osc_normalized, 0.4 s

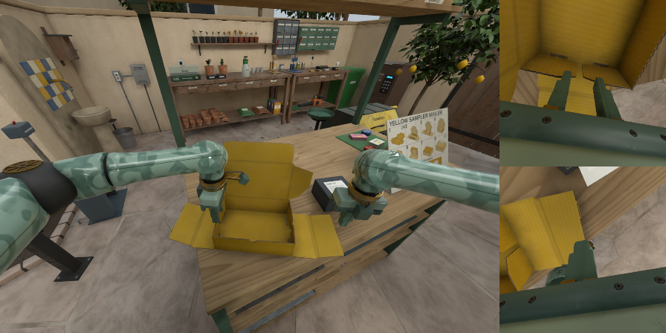R 468 -276 88, 5 0 -100, -9 -100 0, 0. L 503 102 78, -4 2 -100, -99 9 5, 34. Base. Head 0 37. Camera 174 0 513, 80 0 -60, 0 -100 0

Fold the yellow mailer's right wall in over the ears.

[0.010, -0.175, -0.333, 0.013, 0.070, 0.001, 0.99, -0.012, 0.001, -0.017, -0.001, 0.039, -0.004, 0.35, 0.000, 0.000, 0.000, 0.000, 0.000]
